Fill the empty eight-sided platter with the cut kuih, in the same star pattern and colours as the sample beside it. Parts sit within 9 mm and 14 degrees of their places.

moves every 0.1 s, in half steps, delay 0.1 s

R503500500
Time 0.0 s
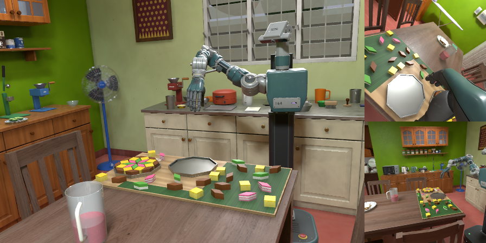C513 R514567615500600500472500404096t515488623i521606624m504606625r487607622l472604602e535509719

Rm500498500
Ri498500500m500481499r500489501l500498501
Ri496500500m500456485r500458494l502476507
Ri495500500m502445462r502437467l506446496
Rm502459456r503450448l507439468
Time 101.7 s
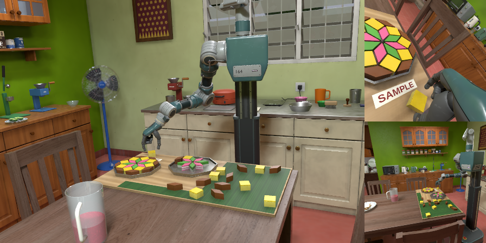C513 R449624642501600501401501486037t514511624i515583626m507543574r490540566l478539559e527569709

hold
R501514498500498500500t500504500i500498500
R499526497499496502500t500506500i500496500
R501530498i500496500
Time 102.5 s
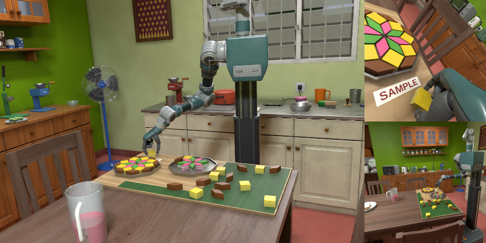C513 R449630642500600500401500484027t514518624i515576626m507543574r490540566l478539559e528570708

Rt500504500i500494500
Ri500493500
Rt500504500i500496500
R501498498t501502500i501496499m499500499r500500499
R501496498m500500498r500500498l501500499
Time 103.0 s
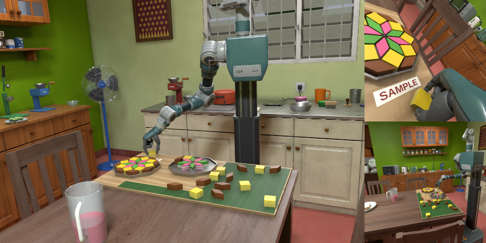C513 R449630642500600500401500484021t514520624i515570626m507543574r490540566l478539559e528570708

R501488498l501500498
R503480499m500500498r500500498
R507468493502498497500
R514460481503496492500
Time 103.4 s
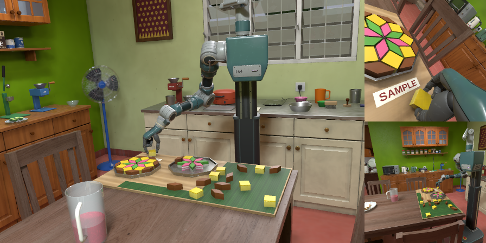C513 R449628642500600500401500484021t515520625i516569625m507543572r490540564l479540558e528569709

R524456461503494488500
R536460447504492486500
R549466429502492485500
R559474417502492485500t500504499m500500499l500500499e462526459
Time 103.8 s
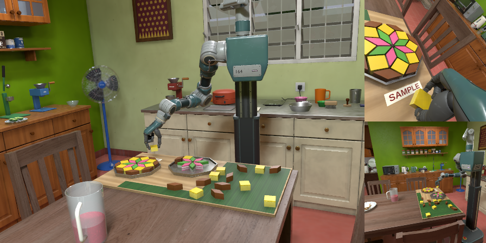C513 R453620636507600502402507481021t515520625i516568625m506543571r490540563l479539557e523569708

R565484408502492485500e463532446
R563494410505492484500
R563500410505494484500
R565502411505494484500
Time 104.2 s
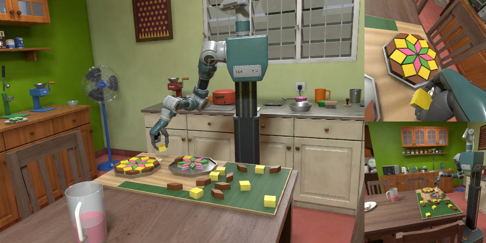C513 R467616617518598505405519475020t515521624i516569625m506543570r490540563l479540557e516577694

R563500414504492486500
R557500420502492485500
R544506438503492483500
R531510458504494486500
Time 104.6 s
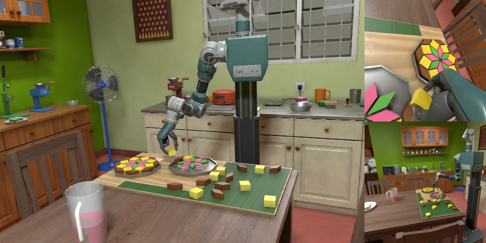C513 R479617600527596509409529472020t515522624i516569625m506543570r490540563l479540557e513583679

R515508479504496490500
hold
hold
hold
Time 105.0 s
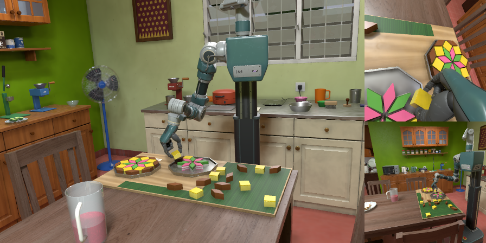C513 R482618596532594512411535470019t515522624i516569625m506543570r490540563l479540557e513584676

hold
hold
R503498502
hold
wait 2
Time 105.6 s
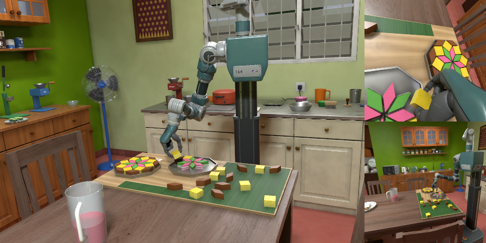C513 R482618597532594512411535470019t515522624i516569625m506543570r490540563l479540557e513584676

R502506504496500500500
R504514505494500499500
R507526507
R511534505497500501500
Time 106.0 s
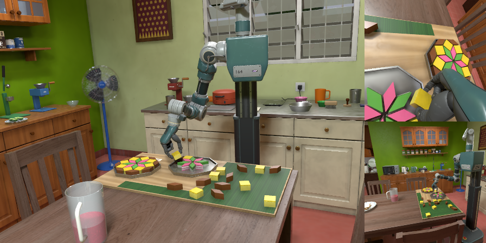C513 R483621597533594509411535469019t515522624i516569625m506543570r490540563l479540557e515584678

R512532503
R512526503
R508514503
hold
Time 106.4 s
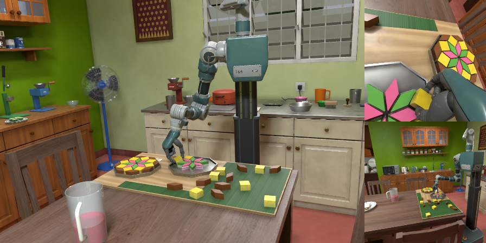C513 R485626598533594509411534469019t515522624i516569625m506543570r490540563l479540557e518584680

hold
R502500501t500501500
R502502501i500499500
Rt500499500i500501500
R503500499t500499500i500502500
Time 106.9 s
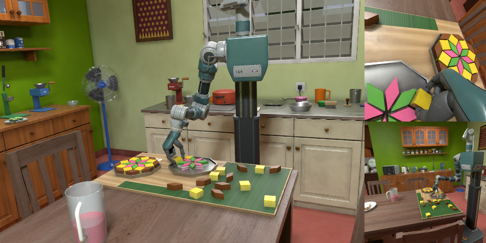C513 R484627598533594509411534469020t515521624i515569626m506543570r490540563l479540557e518584680

Rt500498500i500502500
R503494499t500497500i500502500
R502480501t500496500i500506500m500500502r500500501l500500501
R501466498t500498500m500500503r500500502l500500502
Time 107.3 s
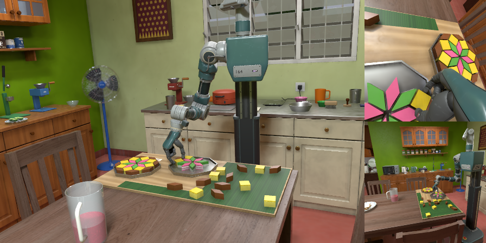C513 R485625598533594509411534469025t515518624i516573626m506543571r490540563l478540557e518584680

R505466492501494503500
R513476480500488504500m500500502r500500502
R523490460497482508500l501500501e482502479
R531496439496480510500e482506465
